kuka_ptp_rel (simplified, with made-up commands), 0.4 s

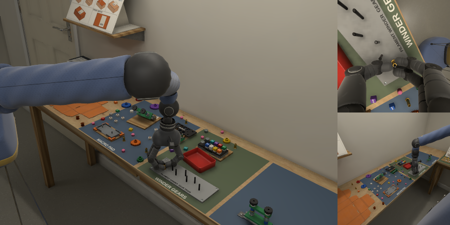R joints 108 40 -126 110 -67 8 -11, 690 -280 813, -9 -5 -99, -97 24 7, 0, tips 0 -13 159, 15 11 160, -15 9 159. Torso joints 643. Base. Camera 224 -1320 1699, 37 79 -49, 91 -42 1

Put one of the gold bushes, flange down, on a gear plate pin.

PTP_REL {A1 -0.03, A2 0.00, A3 -0.02, A4 0.00, A5 0.04, A6 -0.05, A7 0.00}
GRIP(11.5)
SET_thumb({thumb_x 0.0, thumb_y -6.6, thumb_z 0.8})
SET_index({index_x 0.0, index_y 10.5, index_z 1.9})
SET_middle({middle_x 0.0, middle_y 7.2, middle_z 0.1})
